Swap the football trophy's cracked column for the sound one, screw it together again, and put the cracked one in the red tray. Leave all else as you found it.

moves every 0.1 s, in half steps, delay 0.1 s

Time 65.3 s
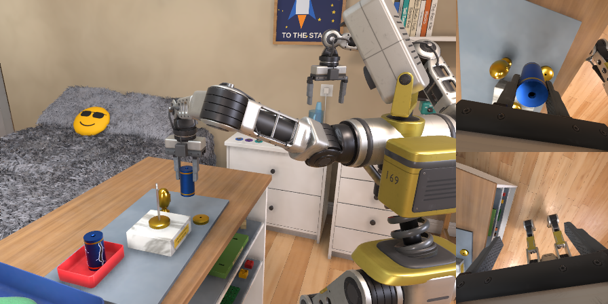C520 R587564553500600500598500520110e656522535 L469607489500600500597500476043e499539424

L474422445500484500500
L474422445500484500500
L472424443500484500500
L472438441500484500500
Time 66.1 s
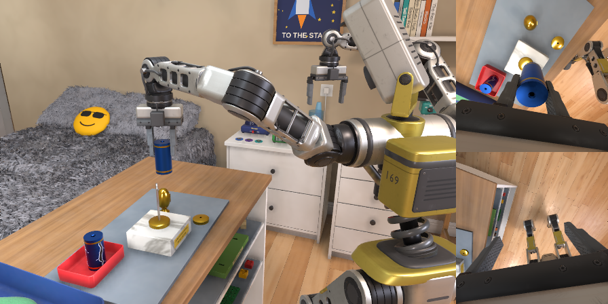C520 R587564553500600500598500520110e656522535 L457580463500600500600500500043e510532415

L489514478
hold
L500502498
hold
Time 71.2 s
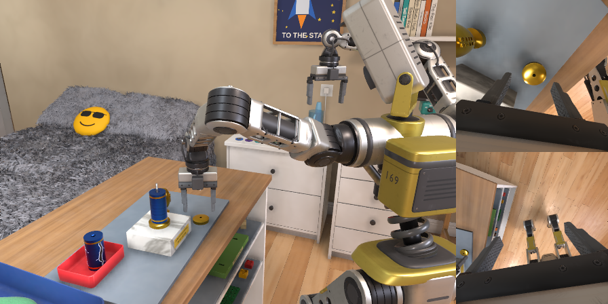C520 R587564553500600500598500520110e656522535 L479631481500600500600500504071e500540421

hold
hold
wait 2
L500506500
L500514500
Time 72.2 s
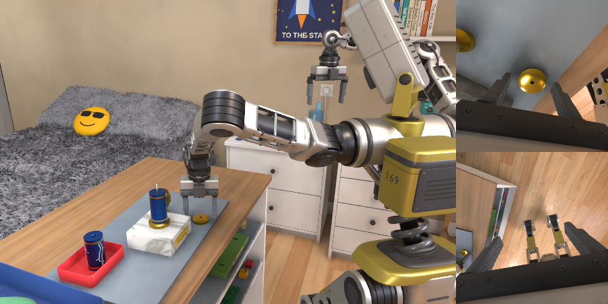C520 R587564553500600500598500520110e656522535 L479638482500600500600500503071e497543424

L500508500
hold
hold
L500500500500500500460
L500500500500498500460
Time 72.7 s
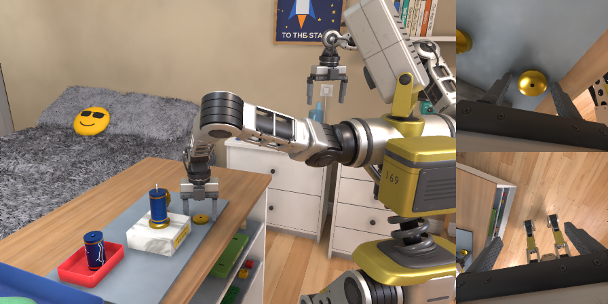C520 R587564553500600500598500520110e656522535 L479639482500600500600500504071e497543425

L500500500500500500460
L500500500500500500490
L500500500500500500490
L500500500500500500490
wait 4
L498490498e504502492
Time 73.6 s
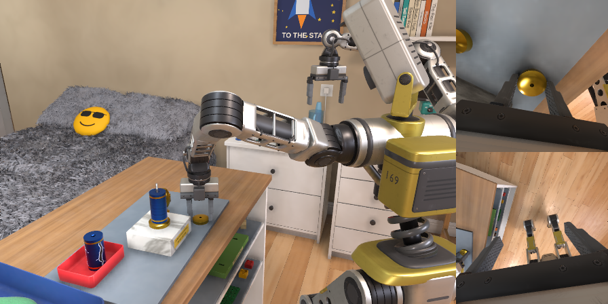C520 R587564553500600500598500520110e656522535 L479639482500600500600500504049e497543425

L496476494
L490454488
L479432481
L469416473
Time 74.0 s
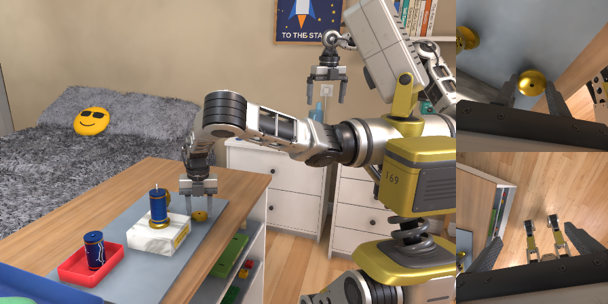C520 R587564553500600500598500520110e656522535 L478631480500600500600500504049e501540420

L465408467
L465406465
L463406465
L463406465e521490483
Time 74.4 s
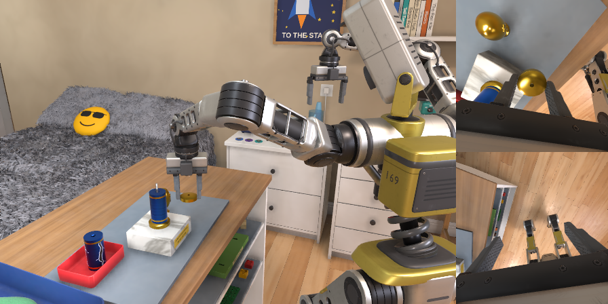C520 R587564553500600500598500520110e656522535 L471614474500600500600500504049e507536415

L463408465
L461418463
L459436461
L459474459
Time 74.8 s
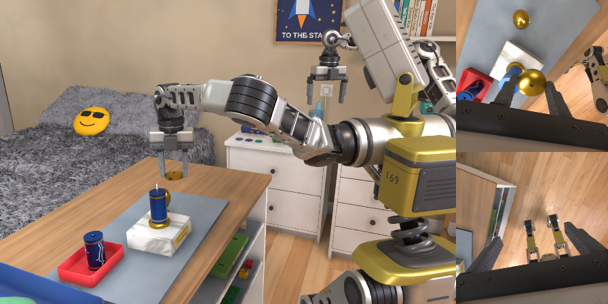C520 R587564553500600500598500520110e656522535 L461592465500600501600500504049e511533412

L459508461
L469522473
L483520485
L494512494
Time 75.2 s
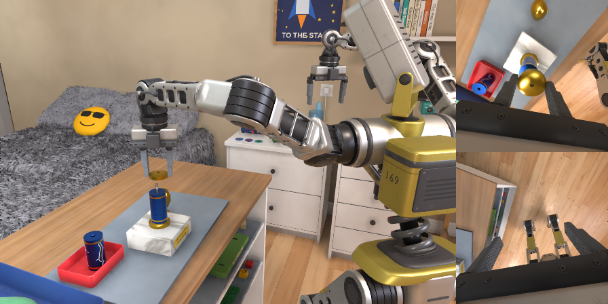C520 R587564553500600500598500520110e656522535 L454593458500600500600500504049e510535412

L498504498
hold
hold
L500502500
L500506500
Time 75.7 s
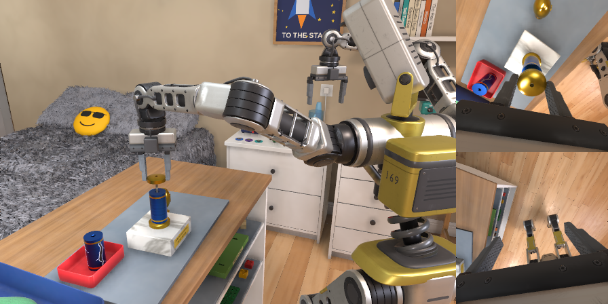C520 R587564553500600500598500520110e656522535 L453594457500600500600500504049e510536412

L500510500
L500510500
L500510500
L500512500
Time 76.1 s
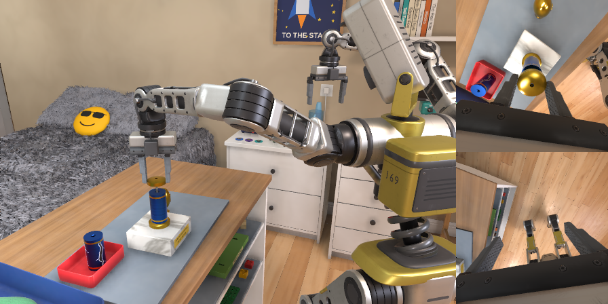C520 R587564553500600500598500520110e656522535 L453596457500600500600500504049e510536412

L500510500
hold
hold
hold
L500504500
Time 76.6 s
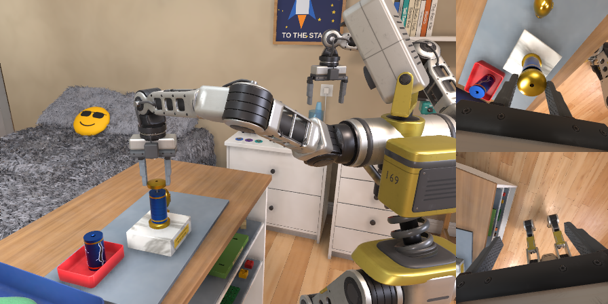C520 R587564553500600500598500520110e656522535 L453597457500600500600500504049e509537412

L500510500
L500516500
L500518502
L500516502
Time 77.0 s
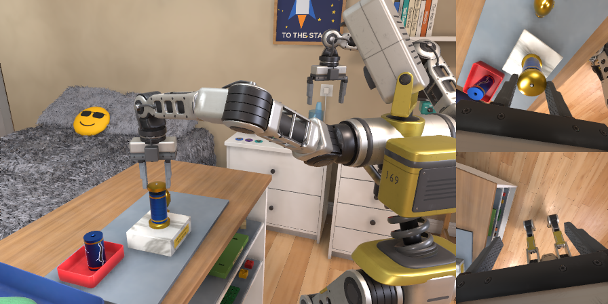C520 R587564553500600500598500520110e656522535 L453600457500600500600500504049e509537412

L500512500500500500523
hold
L500502500
hold
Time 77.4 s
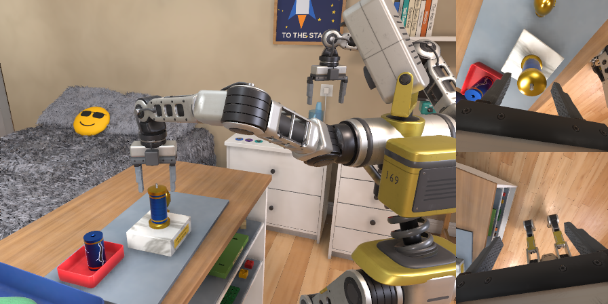C520 R587564553500600500598500520110e656522535 L453602457500600500600500504072e509538412

hold
hold
L500490504
L498482512500500500496
L497478530
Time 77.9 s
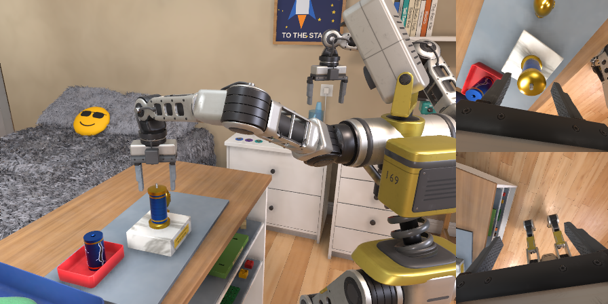C520 R587564553500600500598500520110e656522535 L453600458500600500600500504068e508537412

L496482550500500500497
L494500564
L494520572
L493536574
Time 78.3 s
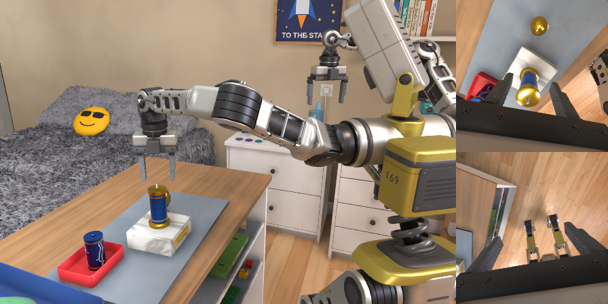C520 R587564553500600500598500520110e656522535 L452599470500600500600500504065e504537417

L493546574
L492548572
L492542564
L496530548500502502500
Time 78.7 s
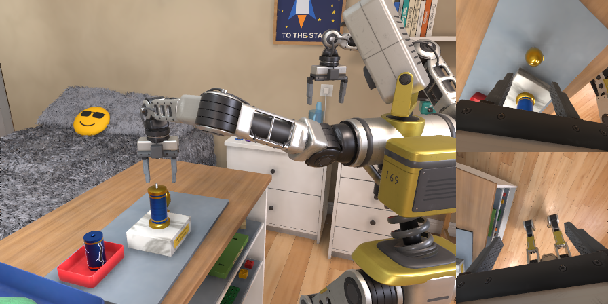C520 R587564553500600500598500520110e656522535 L451609486500600500600500504065e495543428

L499518530
L498508514
hold
hold
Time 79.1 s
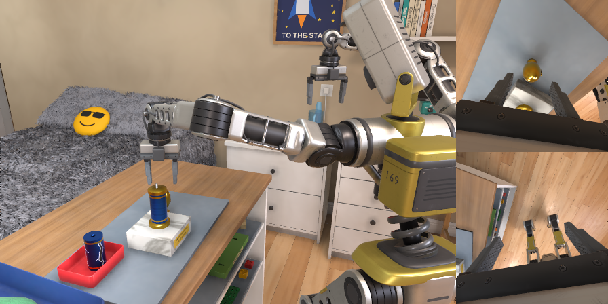C520 R587564553500600500598500520110e656522535 L450612491499600500600501503065e491548433

hold
L500510500
L500524500
L500542500
L500556500
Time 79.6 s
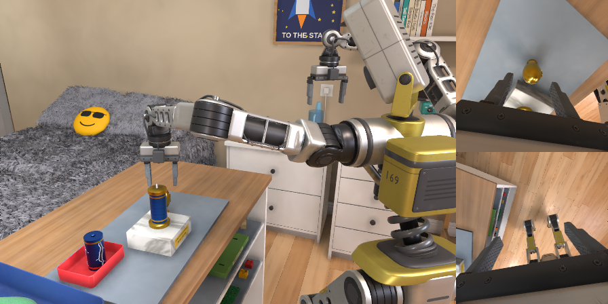C520 R587564553500600500598500520110e656522535 L450615491499600500600501503065e491548433

L500564498
L500562498
L500548500
L500530500
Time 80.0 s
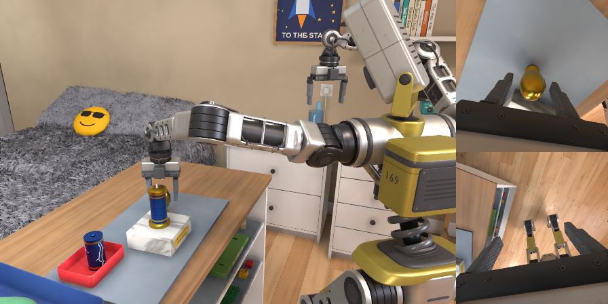C520 R587564553500600500598500520110e656522535 L450628491500600500600500503065e490551434

L500514500500498500500
hold
hold
L500500500500500500460
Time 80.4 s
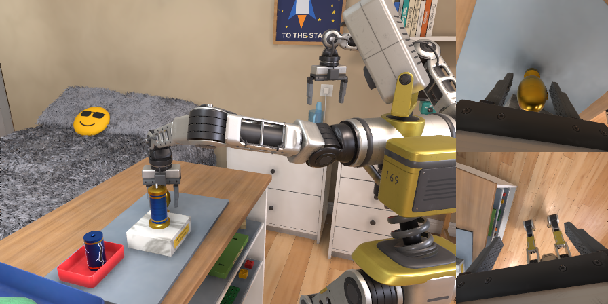C520 R587564553500600500598500520110e656522535 L450632491500600500600500504065e489553435

L500500500500500500460
L500500500500500500460
L500500500500500500460
hold
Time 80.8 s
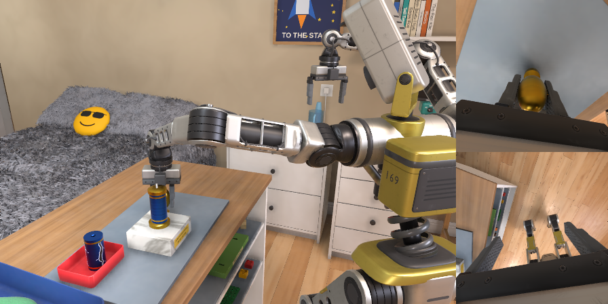C520 R587564553500600500598500520110e656522535 L450632491500600500600500504040e489553435

hold
L500492500
L500484500
L500470500
L500458498
L502446488500496500500
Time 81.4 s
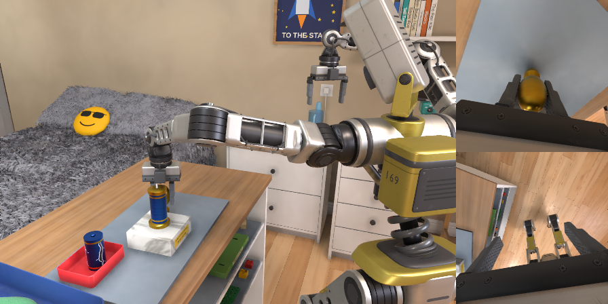C520 R587564553500600500598500520110e656522535 L450627491500600500600500504040e490551434

L501438478500492498500
L503428464500488498500
L504422454500484500500
L506420450500482500500
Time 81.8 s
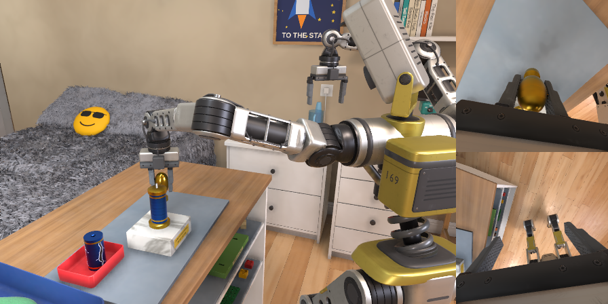C520 R587564553500600500598500520110e656522535 L451615486500600500600500509040e493545430

L504418448500482500500
L504418448500482500500
L504420448500482498500
L504428446500482498500
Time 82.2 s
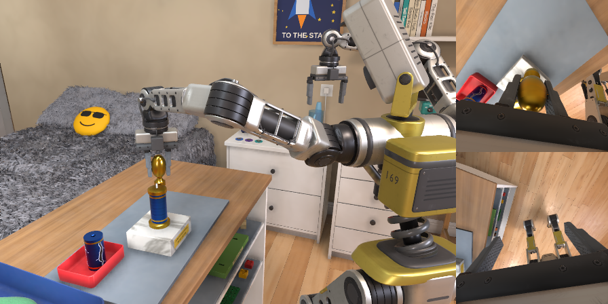C520 R587564553500600500598500520110e656522535 L452597475500600500597500523040e501537422

L506442444498484500500
L506470444498486500500
L504496446500488500500
L503512462500492500500
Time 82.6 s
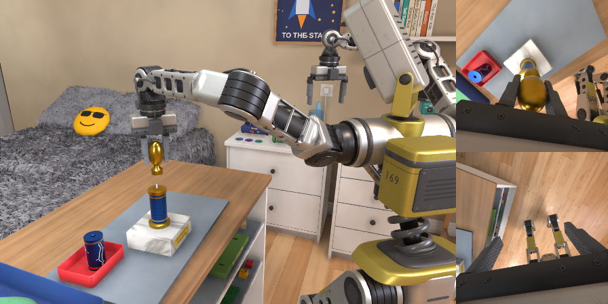C520 R587564553500600500598500520110e656522535 L453585461500600500593500536040e510532415

L501514478500494500500
hold
L500502498
hold
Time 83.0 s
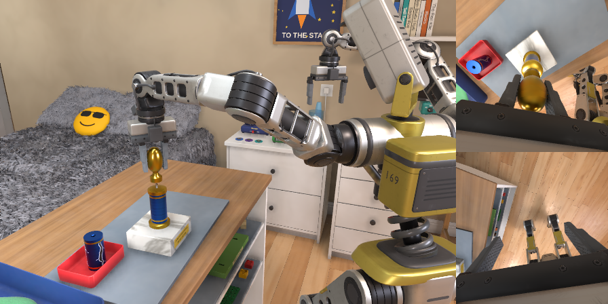C520 R587564553500600500598500520110e656522535 L453587457500600500592500539040e511533413

hold
L500502500
L500506502
L500508502
L500510500
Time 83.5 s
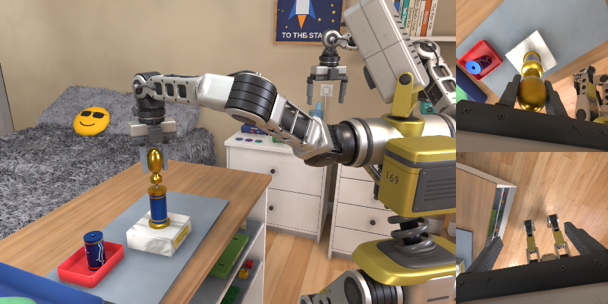C520 R587564553500600500598500520110e656522535 L453588457500600500592500539040e511533413

L500510500
L500510500
L500510500
L500510500
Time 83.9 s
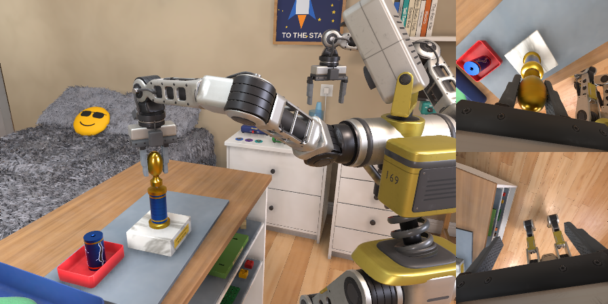C520 R587564553500600500598500520110e656522535 L453590457500600500592500539040e511533413

L500510500
L500510500
L500510500
L500500500
hold
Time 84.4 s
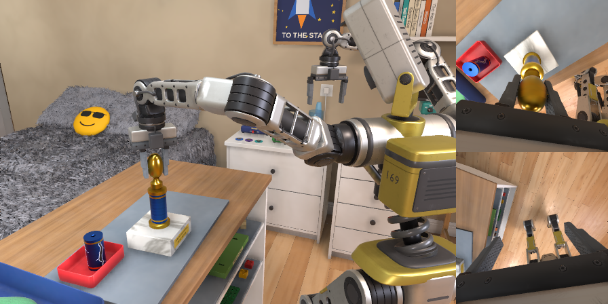C520 R587564553500600500598500520110e656522535 L453591457500600501592500539040e510534413

hold
hold
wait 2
L500502500498546500500
L500502500498592500500
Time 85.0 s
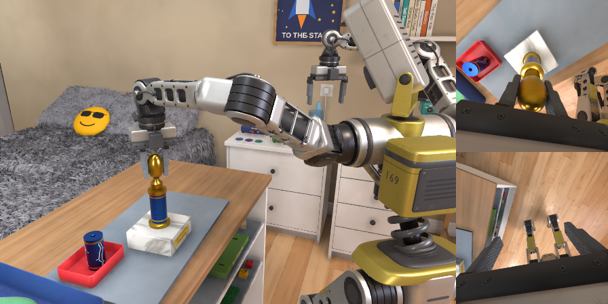C520 R587564553500600500598500520110e656522535 L453591457500600500592500539040e511534413

L500504500500606500500
L500504500500608500500
L500504500500610500500
L500504500500610500500
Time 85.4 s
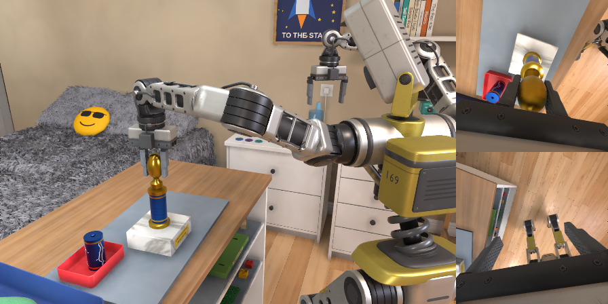C520 R587564553500600500598500520110e656522535 L453591457500600500591500458040e508541410

L500504500500608500500
L500504500500608500500
L500504500500610500500
L500504500500610500500
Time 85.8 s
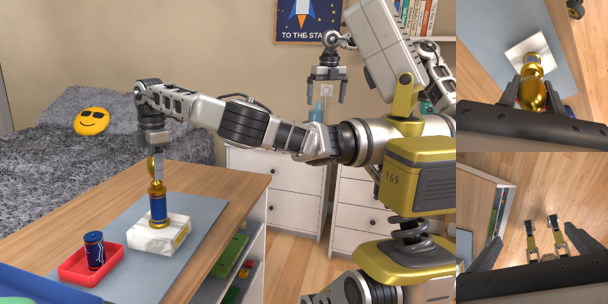C520 R587564553500600500598500520110e656522535 L453591457500600500541500409040e507544409

L500504500500610500500
L500504500500610498500
L500504500500608498500
L500504500500608500500
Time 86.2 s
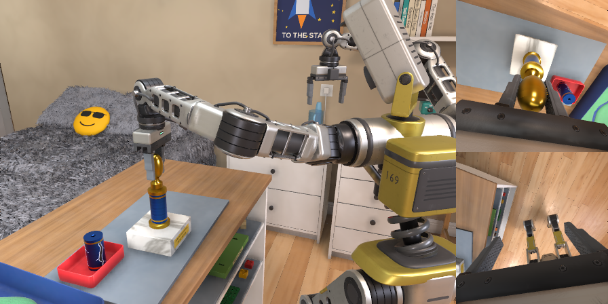C520 R587564553500600500598500520110e656522535 L453591457500600500460500408040e505549409

L500504500500610500500
L500504500500610500500e500498500
L500504500500608500500
L500504500500608500500
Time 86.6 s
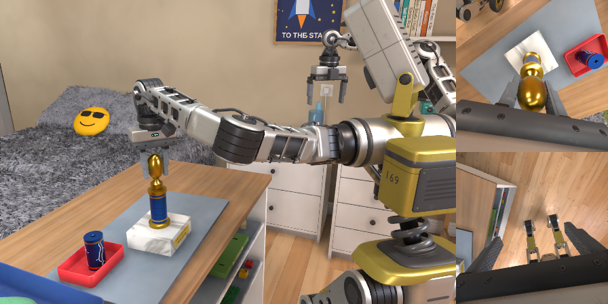C520 R587564553500600500598500520110e656522535 L453591457500600500406500466040e505551409

L500504500500610500500e498504500
L500504500500610500500e504490500
L500504500500610500500
L500504500500608500500
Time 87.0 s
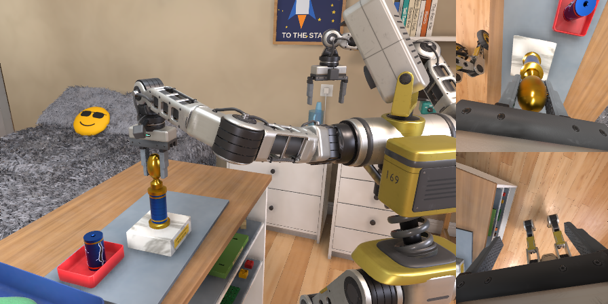C520 R587564553500600500598500520110e656522535 L453591457500600500416500555040e505551409

L500504500500608500500e500498500
L500504500500610500500e502488502
L500504500500610500500
L500504500500602500514
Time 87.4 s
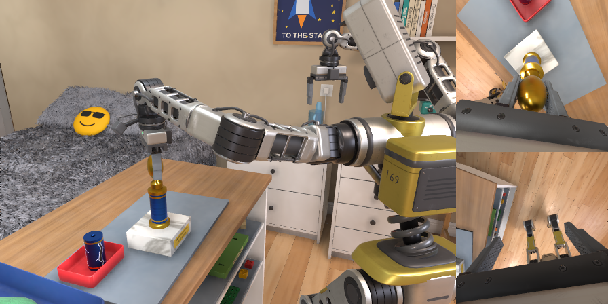C520 R587564553500600500598500520110e656522535 L453591457500600500483500599040e505551409

L500504500500564500500
hold
hold
L500500500500492500500
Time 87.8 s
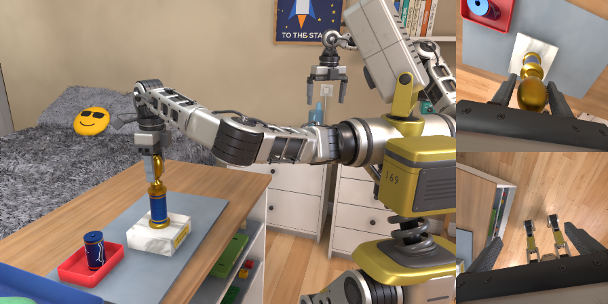C520 R587564553500600500598500520110e656522535 L453592457500600500521500598054e504552408

L500500500500454500500
L500500500500414500500
L500500500500396500500
L500500500500392500500
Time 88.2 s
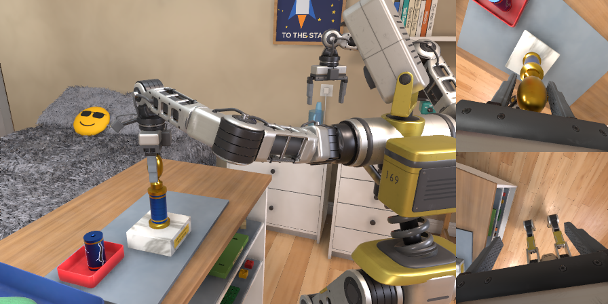C520 R587564553500600500598500520110e656522535 L453592457500600500478500597054e505550409

L500498500500392500500
L500498500500392500500
L500500500500392500500
L500500500500392500500
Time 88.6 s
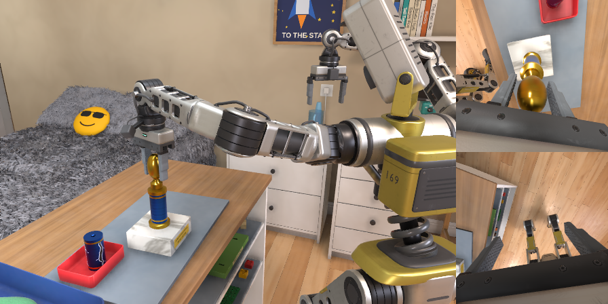C520 R587564553500600500598500520110e656522535 L453592457500600500419500559054e506547409

L500500500500392500500e508474506
L500500500500392500500
L500500500500392500500
L500500500500392500500
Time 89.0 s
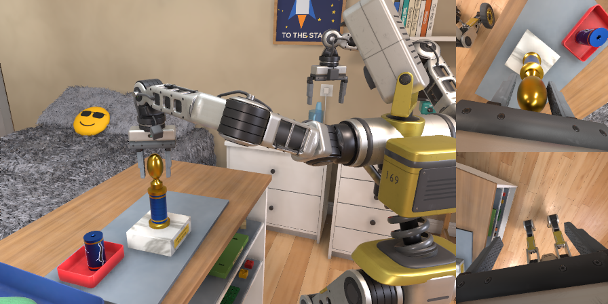C520 R587564553500600500598500520110e656522535 L453592457500600500402500481054e508542410

L500500500500392500500
L500500500500394500500e510470512
L500500500500394500500
L500500500500392500500
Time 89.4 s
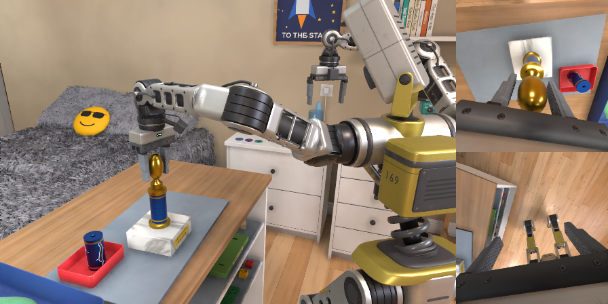C520 R587564553500600500598500520110e656522535 L453592457500600499447500415054e509536412

L500498500500392500500
L500500500500392500500
L500500500500392502500
L500500500500392502500e506486506
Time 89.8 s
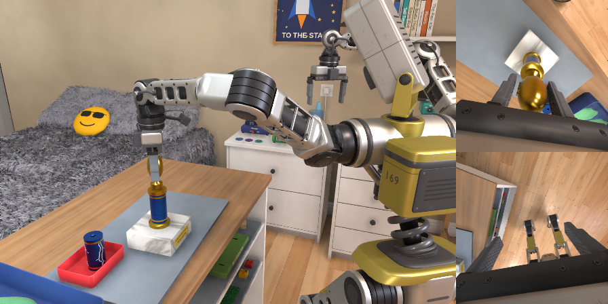C520 R587564553500600500598500520110e656522535 L453592457500600499526499403054e511530415

L500500500500392500500e500502496
L500500500500392500500e500502498
L500500500500392500500e502500500
L500498500500394500500e502500498
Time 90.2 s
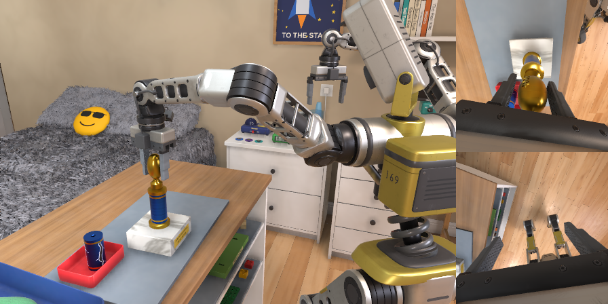C520 R587564553500600500598500520110e656522535 L453592457500600499588500453054e512529416

L500500500500392500500e502496502
L500500500500400500500
L500500500500438502500
L500498500500478502500
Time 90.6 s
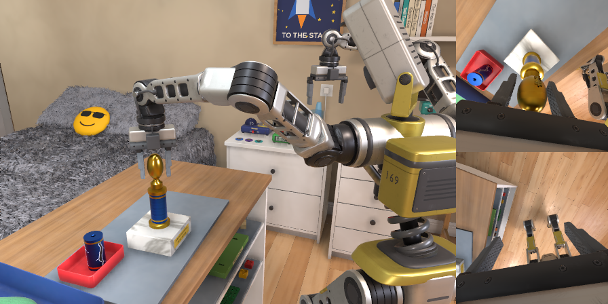C520 R587564553500600500598500520110e656522535 L453592457500600500593500536054e513526418

hold
L500500500500500500460
L500500500500500500460
L500500500500502500460
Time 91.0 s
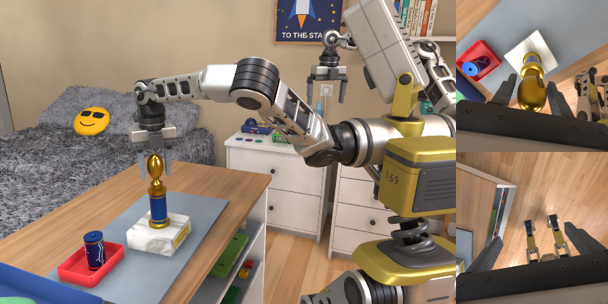C520 R587564553500600500598500520110e656522535 L453591457500600500592500540052e513526418

L500502500500502500490
L500502500500500500490
L500502500500500500490
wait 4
L500502500500546498500
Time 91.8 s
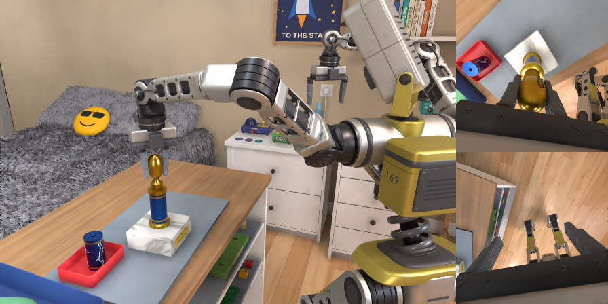C520 R587564553500600500598500520110e656522535 L453591457500600500592500539038e513526418

L500502500500592498500
L500502500500606500500
L500502500500608500500
L500502500500608498500
